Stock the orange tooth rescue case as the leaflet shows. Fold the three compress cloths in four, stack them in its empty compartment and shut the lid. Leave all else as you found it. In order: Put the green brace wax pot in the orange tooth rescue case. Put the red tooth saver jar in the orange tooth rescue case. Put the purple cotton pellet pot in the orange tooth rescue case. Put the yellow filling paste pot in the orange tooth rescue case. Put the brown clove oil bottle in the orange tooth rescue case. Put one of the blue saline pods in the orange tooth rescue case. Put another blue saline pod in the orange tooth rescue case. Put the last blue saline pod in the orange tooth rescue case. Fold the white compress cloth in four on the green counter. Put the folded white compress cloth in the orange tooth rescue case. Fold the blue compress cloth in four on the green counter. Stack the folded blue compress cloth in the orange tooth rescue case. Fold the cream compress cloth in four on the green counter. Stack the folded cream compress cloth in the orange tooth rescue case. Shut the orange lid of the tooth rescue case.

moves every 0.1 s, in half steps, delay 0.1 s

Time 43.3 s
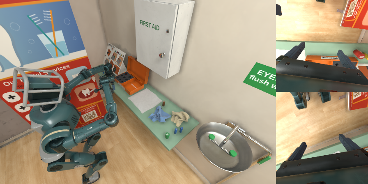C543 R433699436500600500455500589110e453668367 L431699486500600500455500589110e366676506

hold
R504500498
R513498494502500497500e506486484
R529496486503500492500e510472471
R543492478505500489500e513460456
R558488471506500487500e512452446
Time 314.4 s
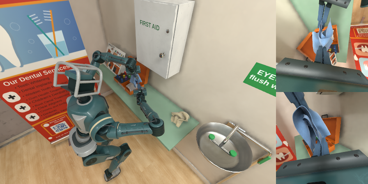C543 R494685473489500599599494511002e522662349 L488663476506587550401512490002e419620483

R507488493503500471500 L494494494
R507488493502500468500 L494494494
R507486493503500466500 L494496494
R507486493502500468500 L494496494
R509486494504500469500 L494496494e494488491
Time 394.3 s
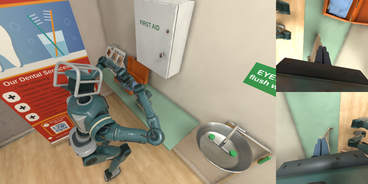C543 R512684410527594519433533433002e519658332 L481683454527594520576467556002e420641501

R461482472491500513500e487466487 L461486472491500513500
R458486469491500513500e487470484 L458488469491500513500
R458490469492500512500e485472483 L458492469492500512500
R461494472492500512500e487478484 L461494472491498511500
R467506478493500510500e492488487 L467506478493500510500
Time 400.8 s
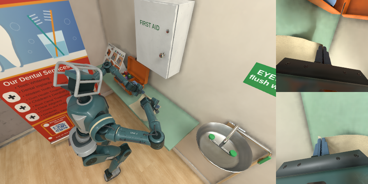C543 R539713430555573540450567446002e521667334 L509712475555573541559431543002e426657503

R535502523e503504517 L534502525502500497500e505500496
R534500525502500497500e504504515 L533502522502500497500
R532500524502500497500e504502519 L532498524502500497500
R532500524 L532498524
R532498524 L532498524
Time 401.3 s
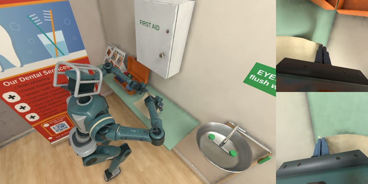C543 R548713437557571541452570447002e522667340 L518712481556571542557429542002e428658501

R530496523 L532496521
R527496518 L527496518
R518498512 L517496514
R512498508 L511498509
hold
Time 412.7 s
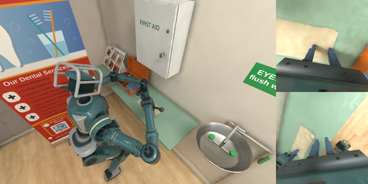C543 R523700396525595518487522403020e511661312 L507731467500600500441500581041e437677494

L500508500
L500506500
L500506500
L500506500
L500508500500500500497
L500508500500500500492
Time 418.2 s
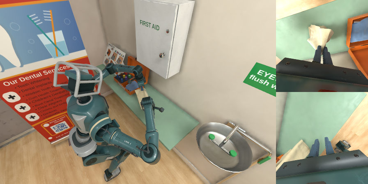C543 R523700396525595518487522403020e510661311 L503684456515598511485491598008e436652491

L478456519508528498500e471464514
L477462520508528498500e472476517
L478468522508528498500e470474516
L479472524510528499500e466472515
L478476526509526501500e470478516
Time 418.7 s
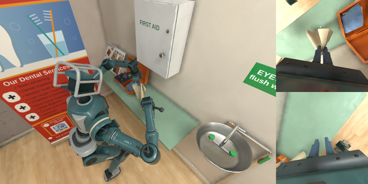C543 R523700396524595518487522403020e510661311 L496673461520597514513483598008e426641495

L476480529509526501500e469490520
L472484534509526501500e468498527
L469486539509526501500e464500529
L468486544509526501500e457496529
L466486547509526501500e449486526
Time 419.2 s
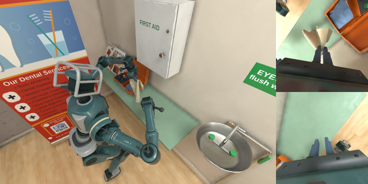C543 R523700396525595519487522403020e510661311 L489668470523596517536475590008e417640502

L463488548511524502500e446490527
L462490549511524502500e451500527
L465494549509526501500e452510528
L466494547508526503500
L466498547508522503500
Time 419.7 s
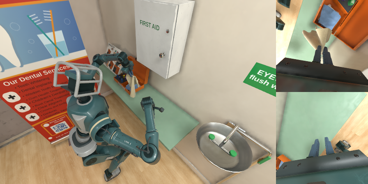C543 R523700396524595519487522403020e510661311 L480666482526595519555469578008e406639508

L469500547506518502500
L469500547505516503500
L469500547505514503500
L472502546505514503500
L473504547505514503500
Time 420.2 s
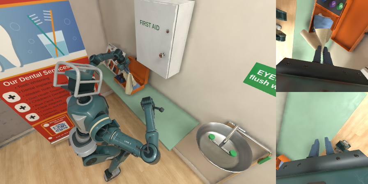C543 R523700396524595519487522403020e510661311 L472665494528594520568466565008e395644514

L476504544503512502500
L478504536503510502500e467508509
L485504526503508502500
L490502515
L496502507
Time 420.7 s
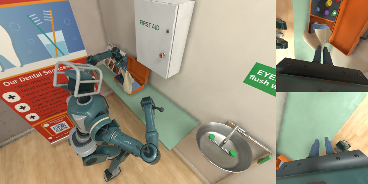C543 R523700396525595519488522403020e510661311 L466666504528594520575466556008e387647517

hold
hold
hold
L500500500500502500500
hold
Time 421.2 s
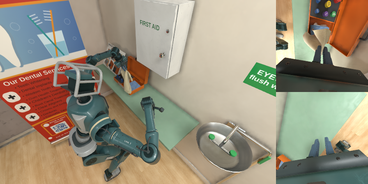C543 R523700396525595518487522403020e510661311 L465667505527594520575466556008e386647517

hold
hold
hold
hold
hold
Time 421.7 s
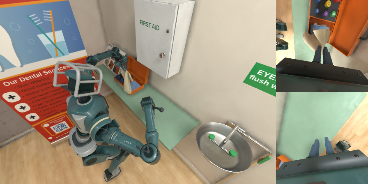C543 R523700396525595519487522403020e510661311 L465667505528594520576466555008e386647517

hold
hold
hold
hold
hold
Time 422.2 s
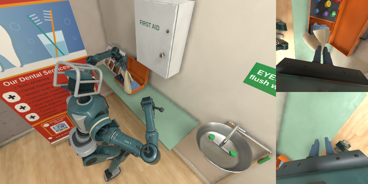C543 R523700396525595519487522403020e510661311 L465667505528594520576466555008e386647517

hold
hold
hold
hold
hold
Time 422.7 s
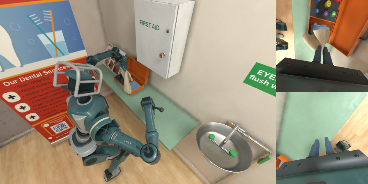C543 R523700396525595519487522403020e510661311 L465667505528594520576466555008e386647517

hold
hold
hold
hold
hold
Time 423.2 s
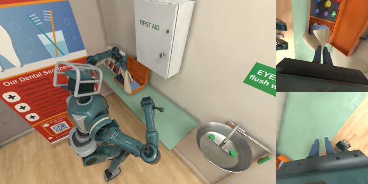C543 R523700396525595519487522403020e510661311 L465667505528594520576466555008e386647517

hold
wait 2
R500500500500496500500 L500498500
R502498501500492500500 L501496498
R502496504501486498500 L501492496
R502494504502480497503 L502490494
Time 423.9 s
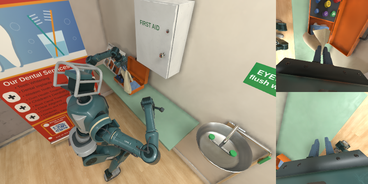C543 R523700396524595520491522403020e510661311 L465666505528594520576466555008e387647517

R504492505504474498500 L500488493
R504492508504470498504 L501486491
R504492508504470498500 L502486489
R504492505504470498500 L502488489
R506492506504470498500 L503488488
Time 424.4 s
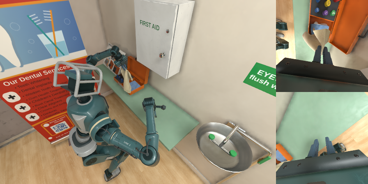C543 R524698398520594528516525405024e509663308 L466663503528594520576466555008e388645516

R504494508504470498503 L503488488
R504494508506470499500 L503488488
R506494506506470499500 L503488488
R504494508504468498500 L506490487e506484492
R504496508504468498500 L506492487e504482491
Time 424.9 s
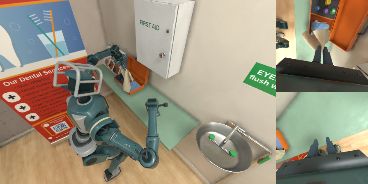C543 R525696399512592536542528414027e508664307 L467660499528594520576466555008e390642514

R504498508504470498500 L506494487e506486492
R506498506504470498504e498496499 L506494484
R504498508505470496500 L507496486
R504498508508470496506 L507496486
R503498509509472497500 L508496484
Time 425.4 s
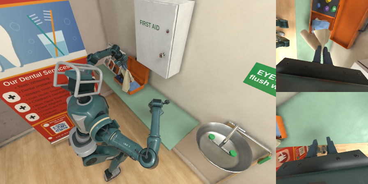C543 R526696401504591541564529429031e508664307 L468658496528594520576466555008e392640513

R505498511512472496503 L509496482
R504500512513472494500 L509498482
R506498513515474496503 L511498481
R504498515514474497500 L511498481
R503498514512472496503 L512498479
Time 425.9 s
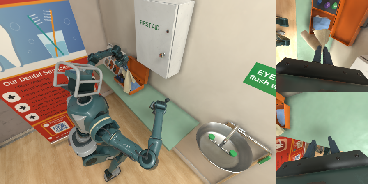C543 R527695405495585552582534453040e508666306 L471657491528594520576466555008e396638511

R502500516513472494500 L513498477
R501500517513474494504 L513498477
R502498518513474494500 L513500477
R502498518513472494503 L514500478
R501498517514472497500 L516500477
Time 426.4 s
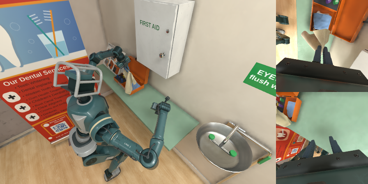C543 R528695409485580559591534477047e509667308 L474657486528594520576466555008e400637509

R499500516514472497503 L516498477
R498500518513472494500 L513498477
R498498521513474494500 L513500480
R499498519515474496500 L513500480e513488487
R498500518516476494500 L512500482
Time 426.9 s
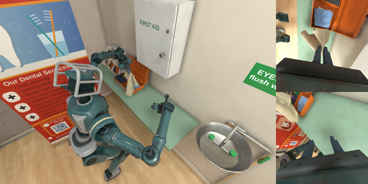C543 R527694413473573563595531505053e512668312 L478657480528594520576466555008e405635506

R497500519519478493500 L512500482
R497500522522478493500 L512502482
R496502524522478493500 L514502483
R493502524522480493500 L514502483
R491502525522480493500e506506513 L512502482
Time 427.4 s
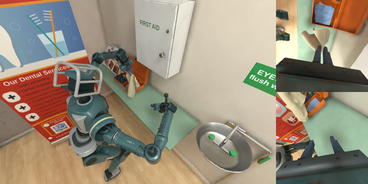C543 R527694419462563568593522531053e514671315 L481657475528594520576466555008e409633503

R489504527522478493500 L512502482
R491504528520478492500 L511502483
R491504528520480492500 L513504484
R489502527519482493500 L513504484
R490504522518484495500 L509502487
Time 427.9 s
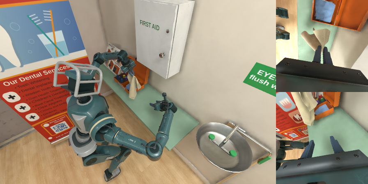C543 R524695427452552571585507553053e517675322 L485658470528594520576466555008e413632500

R492502516512488496500 L506500492
R496502509507492497500 L503500495
hold
hold
R500500500
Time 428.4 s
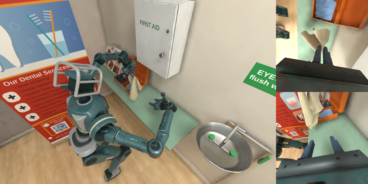C543 R522696430447548570580500560053e518676324 L486658468528594520576466555008e415632499

L500500500
hold
hold
hold
hold
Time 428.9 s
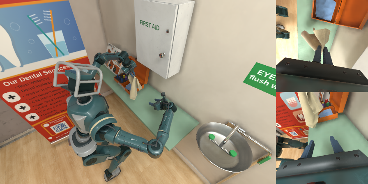C543 R522696430447548570580500560053e518676324 L486658468528594520576466555008e414632499

hold
hold
hold
hold
hold
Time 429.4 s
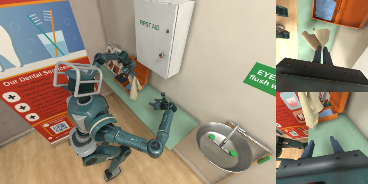C543 R522696430447548570580500560053e518676324 L486658468528594520576466555008e415632499

hold
hold
hold
hold
hold
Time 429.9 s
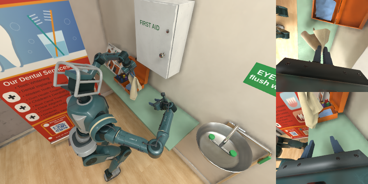C543 R522696430447548571580500560053e518676324 L486658468528594520576466555008e415632499

hold
hold
hold
hold
hold
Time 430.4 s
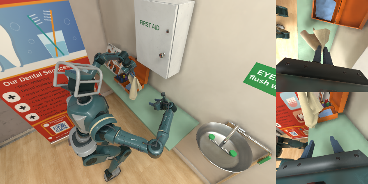C543 R522696430447548571580500560053e518676324 L486658468528594520576466555008e415632499

R499498502502502501500 L500500500500498500500
R497498505 L500500500500494500500
R493498507502502501500 L500500500500490500500
R489496512503504502500 L500500500500486500500
R487494516504506501500 L498500499500484500500
R487492516506506502497 L498500499502482501500e497480486
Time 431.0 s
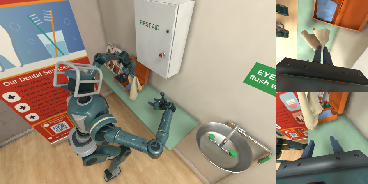C543 R521695431448546572581500558053e517677324 L486658468526594522572466561008e415632498

R486492517505506503500 L498500499502480501500
R486494517505508503496 L499500497500480500500
R485494519503506502500 L500500500500480500500e497482486
R488494518504506501500 L499500502500480500500e491474482
R486494517506506502500 L498500499500480500500
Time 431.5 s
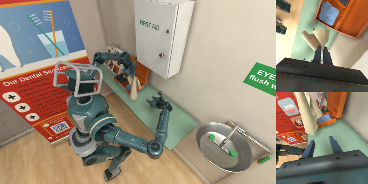C543 R517693436452542577585500553049e517677323 L486658468522594526560466572008e415627495

R486494517505508503497 L498500499500480500500
R486494517505508503500 L498500499500480500500
R486494517505506503500 L498500499500480500500
R486494517505506503500 L498500499500480500500
R488492518504506501497 L498500499500480500500e499484483
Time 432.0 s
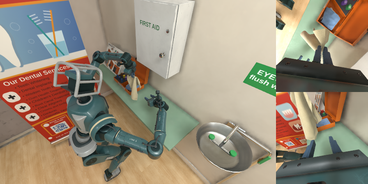C543 R513691441456536582588499547046e517678324 L485658468516594530544466583008e416624491

R486494517504506501500 L498500499500480500500
R486492517505508503500 L499500497500480500500
R486494517505508503500 L498502499500480500500e499484483
R489494517505506503497 L498500499500480500500e494476477
R486492517504506501500 L498498499501480498500
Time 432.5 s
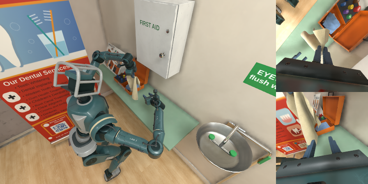C543 R510690446461532586591499541040e518678324 L485658468510594533528466590008e416620486

R486494517504506501500 L498500499500482500500
R486494517505506503500 L498500499500480500500
R486494517505506503497e503490509 L498500499500480500500
R486494517505508503500 L499500497500480500500
R488494518504508501500 L498500499500480500500
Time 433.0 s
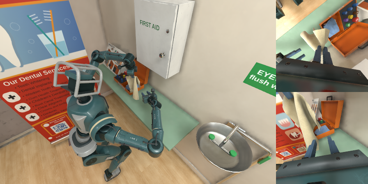C543 R506688450465527590593500536037e518676326 L485658467504594534511466593008e417619483

R490496515504506501500 L498500499500482500500e503492485
R489492512503504502500 L498500499500486500500
R492496509503504502500 L498500499500490500500e497488483
R496498507 L498500499500492500500e496488485
Le498492492
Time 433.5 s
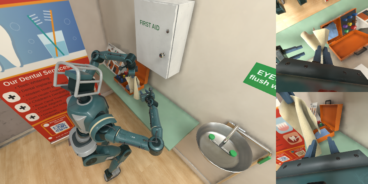C543 R503687454469524592595500531037e519675328 L484658467499594534498466594008e417616479

hold
hold
hold
hold
hold
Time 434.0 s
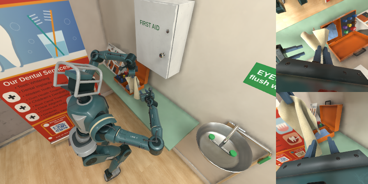C543 R503687454469524592595500531037e519675328 L484658467499594534497466594008e417616479

hold
hold
hold
hold
hold
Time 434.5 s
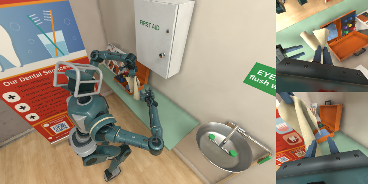C543 R503687454469524592595500531037e519675328 L484658467499594534497466594008e417616479

hold
R500500500500500500497
R498500503
R496502509
R494502520
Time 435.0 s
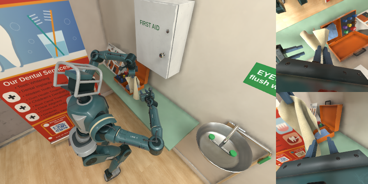C543 R503687454469524592595500531034e519675328 L484658467499594534497466594008e417616479

R492504526500500500495
R489506531
R488506535
R486506539
R486508539
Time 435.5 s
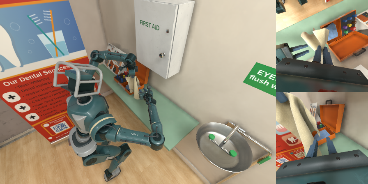C543 R501688461469524592595500532029e521674335 L484658467499594534497466594008e417616479

R486508539
R486510536
R488508533
R490506529
R493504522
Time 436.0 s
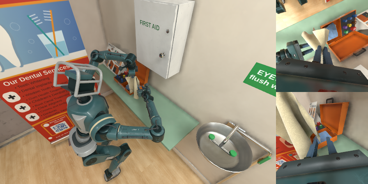C543 R497690471469524592595500532029e522672346 L484658467499594534497466594008e417616479

R497504512
R498502503
hold
hold
R500500500
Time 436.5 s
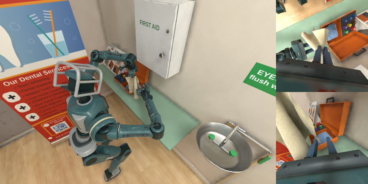C543 R496691474469524592595500532029e523671349 L484658467499594534497466594008e417616479

hold
hold
hold
hold
hold
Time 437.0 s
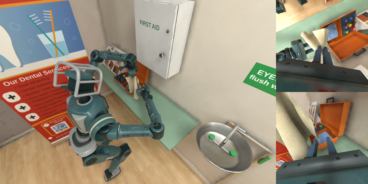C543 R496691474469524592595500532029e523671349 L484658467499594534497466594008e417616479

hold
R498502506
R496504509
R493508514
R493510517
R493508517
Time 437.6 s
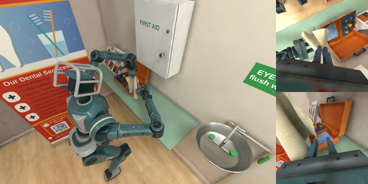C543 R495692477469524592595500532029e523671352 L484658467499594534497466594008e417616479

R494506513
hold
R499502502
hold
hold
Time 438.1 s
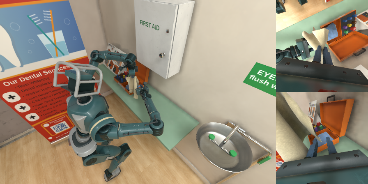C543 R494693479469524592595500532029e523671354 L484658467499594534497466594008e417616479

hold
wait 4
R500500500500496500500
R500500500498492499500
R500502500498490499500
R497502501500488500500
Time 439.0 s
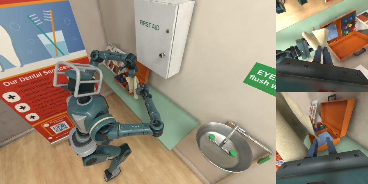C543 R494693479466524591594500535029e523676354 L484658467499594534497466594008e417616479

R499502502500486500500
R500500500500484500500
R500500500500484500500
R498502499500484500500
R498502499500484500500
